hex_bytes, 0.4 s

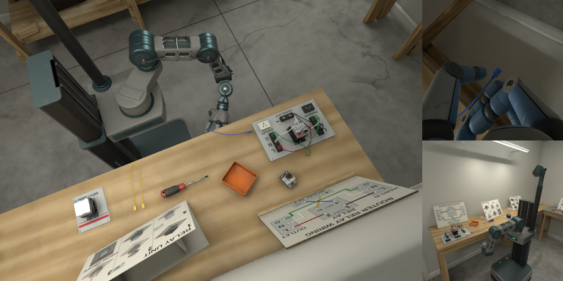R -70 1314 531, -21 44 -87, 97 0 -23, 33, tips 0 -26 158, -23 0 98, 0 26 157, 12 0 135. Base. Camera 1996, -7 92 38, 100 7 0

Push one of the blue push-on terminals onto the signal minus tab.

80980C8AE7FC81A80CCB9800800800800800800800800800800800800800800800
